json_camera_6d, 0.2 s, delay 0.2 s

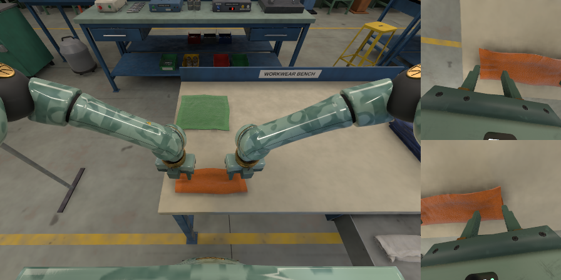R 99 125 593, -4 58 81, 99 -7 10, 47. L -102 124 591, 1 58 82, 100 7 -7, 48. Base. Head 0 52. Camera 1418, 0 -62 -78
{"right": {"position": [0.099, 0.125, 0.593], "rotation": [-0.111, -0.811, 0.574, 0.993, -0.068, 0.096], "gripper": 0.047}, "left": {"position": [-0.102, 0.124, 0.591], "rotation": [0.095, -0.814, 0.573, 0.995, 0.070, -0.066], "gripper": 0.048}, "base": [0.000, 0.000, 0.000], "head": [-0.001, 0.899]}

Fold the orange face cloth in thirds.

{"right": {"position": [0.095, 0.128, 0.594], "rotation": [-0.011, -0.779, 0.627, 1.000, -0.007, 0.008], "gripper": 0.047}, "left": {"position": [-0.099, 0.127, 0.591], "rotation": [-0.004, -0.786, 0.618, 1.000, 0.006, 0.015], "gripper": 0.048}, "base": [0.000, 0.000, 0.000], "head": [-0.001, 0.899]}
